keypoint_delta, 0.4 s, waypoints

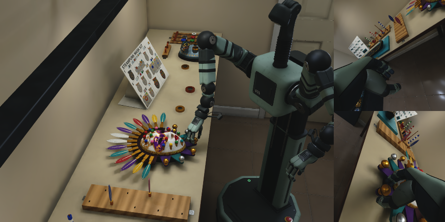R 126 1183 1374, 0 100 -1, -69 -1 -73, 37, tips 13 14 104, 20 64 106, 5 64 106, -8 34 55. L 472 1010 964, 0 100 0, 95 0 33, 27, tips 13 -20 104, 18 -58 105, 3 -59 105, -10 -59 102. Base. Camera 1249, -1 59 81, 100 1 0

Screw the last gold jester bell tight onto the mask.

R499500500460501515536500484t500500500i500500500m500500500r500500500 L499500501495499498504499501t500500500i500500500m500500500r500500501 B500500500
